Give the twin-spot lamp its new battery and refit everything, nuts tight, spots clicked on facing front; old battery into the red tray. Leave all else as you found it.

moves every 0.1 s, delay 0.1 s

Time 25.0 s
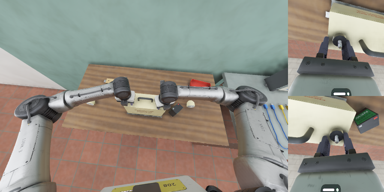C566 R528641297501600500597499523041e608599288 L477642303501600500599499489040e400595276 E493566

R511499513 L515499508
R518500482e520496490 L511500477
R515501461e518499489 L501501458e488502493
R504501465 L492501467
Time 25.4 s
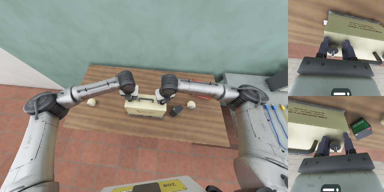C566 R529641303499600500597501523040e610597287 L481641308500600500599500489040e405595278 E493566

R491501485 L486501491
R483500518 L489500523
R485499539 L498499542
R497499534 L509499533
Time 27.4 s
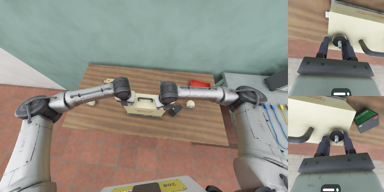C566 R528642297501600500597499523040e608599288 L477642303501600500599499489040e400595276 E493566

R510500513 L514499508e516497510
R518501482 L512500476
R515501461e518500489 L502501458
R503501467 L493501467
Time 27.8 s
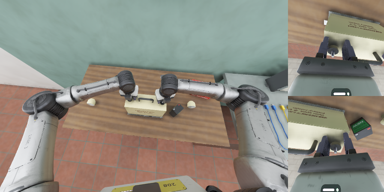C566 R530641303500600500597500524040e610598287 L480641308500600500599500490040e405594278 E493566

R491500486 L487501490
R482499515 L488499520
R485499533 L496499535
R497498519 L503498519
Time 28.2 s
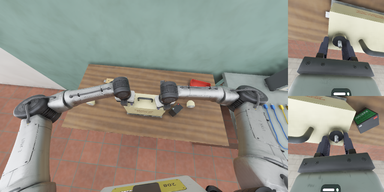C566 R528641295500600500597500524040e608598288 L477641301501600500599499489040e399594276 E493566

R505497497 L504497495
R508499490 L504499487
L503500494
hold
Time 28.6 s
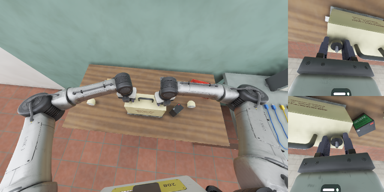C566 R528640300500600500597500524039e609597288 L479641306500600500599500490039e402594277 E493566

R499499501500500500461 L500499501500500500461
L500500499
hold
hold
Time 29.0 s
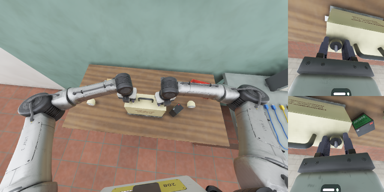C566 R529640300500600500597500524039e609597288 L479640305500600500599500490039e402594277 E493566

hold
hold
hold
R500498500 L500497500
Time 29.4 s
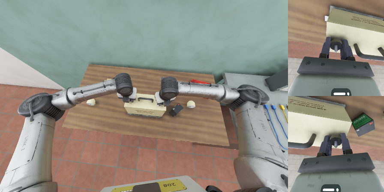C566 R529640300500600500597500524030e609597288 L479640305500600500599500490030e402594277 E493566

R500495500 L501495500
L501494500
hold
hold
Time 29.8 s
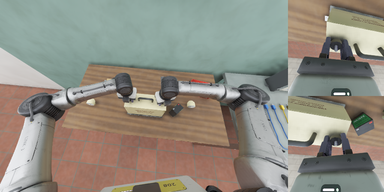C566 R529639300500600500597500524030e609597288 L479640305500600500599500490030e402594277 E493566

hold
R500489500 L500489500
R501477500 L500478500
R502469500 L499470501e498481504
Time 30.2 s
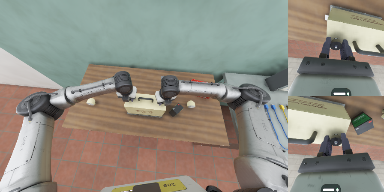C566 R529637300500600500597500524030e609596288 L479637305500600500599500490030e402593278 E493566

R505471499500499500500 L495471503500501500500
R515482497500498500500 L486481507500503501500
R526496493500497500500 L475496511500505501500
R538510490500495500500 L465511516500511500500
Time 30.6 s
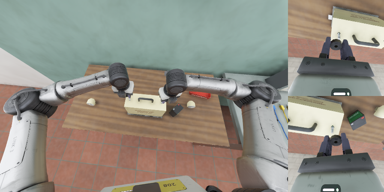C566 R533626299500600500597500526030e612590288 L475626308500600500599500486030e400586278 E493566

R546521488500492500500 L458521520500518500500
R549528487499489500500e545498459 L454528522500524500500
R550531487499487500500e541495457 L454530523500527500500
R549533488500487500500e537494456 L454532522500528500500
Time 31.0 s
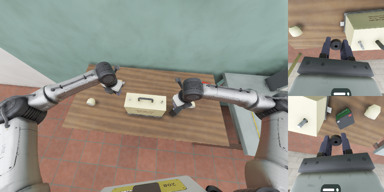C566 R552635294500600500592500538030e629590274 L457636316500600500591500459030e390588271 E493566

R548534489500487500500 L455533522500529500500
R548534489500487499500 L455535521501529500500
R548534489500487499500 L456535521501529501500
R547534488501487500500 L456535521501529501500
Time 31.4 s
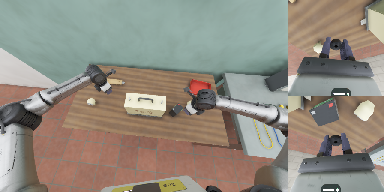C566 R573650289500600500583500556030e643587256 L437650326501600500566499425030e384591265 E493566

R546535488501487500500 L457536522500529500500
R546537489500487500500 L457536522500528500500
R544537490500488500500 L459537521501525500500e508510503
R541537490500491500500 L463537519501519500500
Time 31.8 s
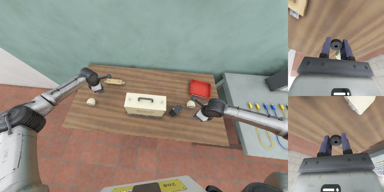C566 R593666284500600500571500570030e650583241 L418666335500600499531499405030e385595264 E493566

R535535491500495500500 L468536516501512501500
R522530495500498500500 L480531510500506501500
R510524498 L492525505
R502519500 L499520503
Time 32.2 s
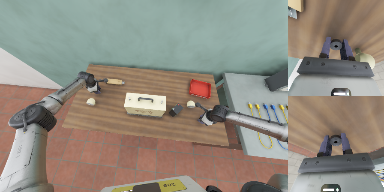C566 R605680281500600500566500575030e652583236 L407680340500600499516499401030e391601266 E493566

R500515500500500500512 L501515501501500500512
R499508500 L501508500
R499502500
hold
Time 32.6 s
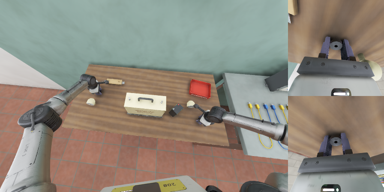C566 R606685281500600500566500575030e651586238 L407685340500600500515500401033e394605267 E493566

L501500500
hold
hold
R500500500
hold
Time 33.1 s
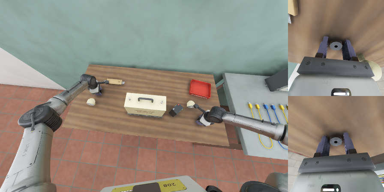C566 R606685281500600500566500575042e651586238 L407685340500600500516500401042e394605267 E493566

hold
L500486500
L500469500500500500494
L501452500e480474496
L506444498e480470497
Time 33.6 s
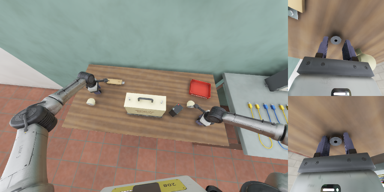C566 R606685281500600500566500575042e651586238 L407677340500600500516500401042e391602266 E493566

L518443494499501499500e482470495
L530448489499503499500
L540454484500504500500
L546459482500504500500
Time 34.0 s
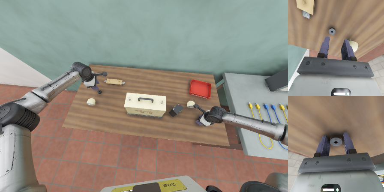C566 R606685281500600500566500575042e651586238 L416653337500600500513500401036e383590265 E493566

L550464481499505500500
L552467481499505500500
L554470480499505500500e511487513
L554472479499505499500
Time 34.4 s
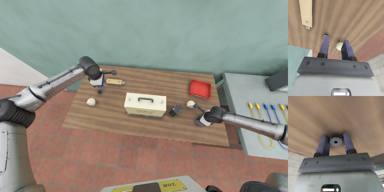C566 R606685281500600500566500575042e651586238 L437638329500600500506500400036e384584266 E493566

L555473479500505499500
L556474479500505500500
L556476479499505500500
L557477478499505500500
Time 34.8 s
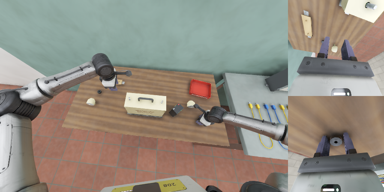C566 R606685281500600500566500575042e651586238 L460626320499600500499500400036e391580273 E493566

L556478478500505500500e533489521
L557479478500505499500e537487521
L557482478500504499500e541491520
L556488479500503500500
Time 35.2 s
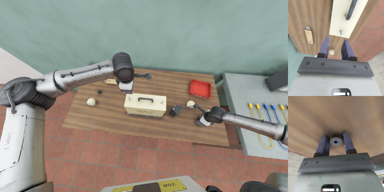C566 R606685281500600500566500575042e651586238 L485617310500600500492500400036e405576282 E493566

L547498482
L536509486
L519524492
L507535497
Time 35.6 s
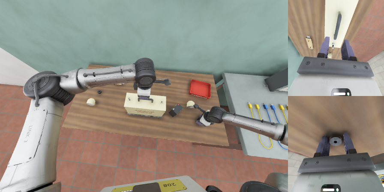C566 R606685281500600500566500575042e651586238 L503618303500600500490500401036e422576289 E493566

L500538499
L499533500
L500524501
L500517501500500500464
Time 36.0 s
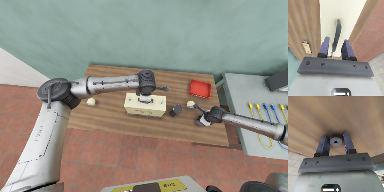C566 R606685281500600500566500575042e651586238 L504633303500600500490500401036e423585288 E493566

L500509500
hold
hold
hold
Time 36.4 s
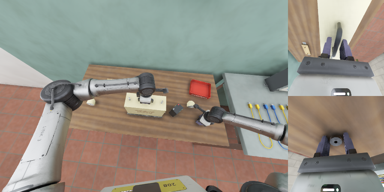C566 R606685281500600500566500575042e651586238 L504636303500600500490500401022e424587287 E493566

hold
hold
hold
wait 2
R500486500500500500508 L500487500
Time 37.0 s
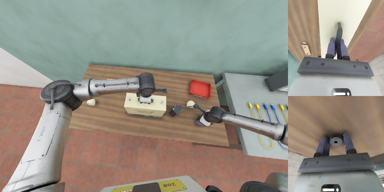C566 R606685281500600500566500575042e651586238 L504636303500600500490500401011e423587287 E493566

R498470501 L500474500e499483503
R490456503500498500500 L501462501e500476504
R479450506500497500500 L500456501e498475503
R467451508500494500500 L500447501e500471503
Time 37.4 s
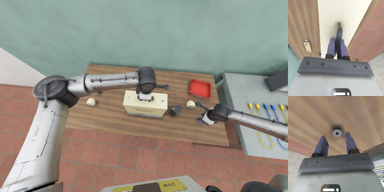C566 R603671282500600500564500576050e652581235 L504625303500600500490500401011e423581288 E493566

R458456509500492500500 L500441501e502467503
R451461510500490500500e490508528 L500438501e502465501
R448465511500489500500 L500439501e503462500
R446468513500489500500 L500440501e501452497
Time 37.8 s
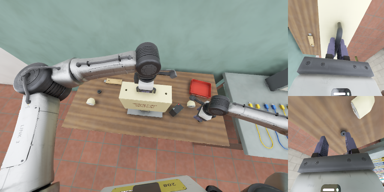C566 R585652286500600500555500584050e651581241 L504600303500600500490500401011e424568290 E493566

R445471512499489500500 L498444501e501455495
R444472512499489500500 L489452501500498500500e491461491
R444473512500489500500 L477464503500495500500e480466487
R443475512500489500500 L460475505501488500500e465476483
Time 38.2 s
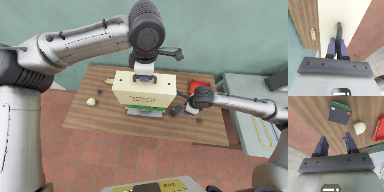C566 R561640291500600500540500592050e640587261 L501578303500600499492499400011e423550287 E493566

R442476512500489500500 L448482507501482500500e456488481
R441477513500489501500 L441490507500476500500e451497478
R442478513500489501500 L441496507500472500500e453500476
R442480512500489500500 L441502507500471500500e454503474
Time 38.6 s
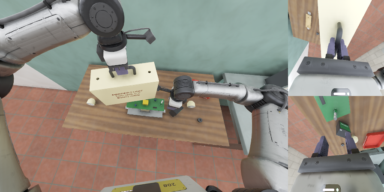C566 R537630296500600500525500597050e620589283 L478572306500600500521500402011e406543279 E493566

R442482512500491500500 L442507507500471500500
R443488512500493500500 L445518507500471500500
R447494511500495501500 L451530506500470500500
R462504508 L460541504499470500500
